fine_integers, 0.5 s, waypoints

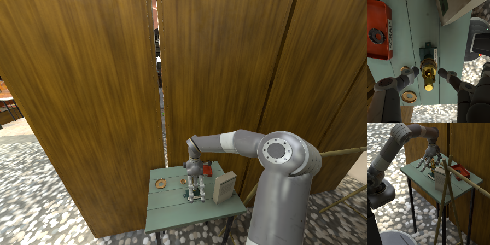R 555 -1 123, 0 -1 -100, -100 8 0, 46, tips 0 -36 176, 30 124 157, 0 34 178, -30 125 157. Base. Camera 31 143 776, 90 -14 -42, -15 -99 0
55517,-124,12340,21263,-23088,82,4623,0,-3596,17592,3034,12440,15720,0,3357,17828,-3034,12469,15695,0,0,0

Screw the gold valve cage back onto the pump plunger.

55447,-159,12371,17620,-26053,24,1657,0,-2452,17457,3034,12254,15907,0,1699,17565,-3034,12271,15894,4,0,1
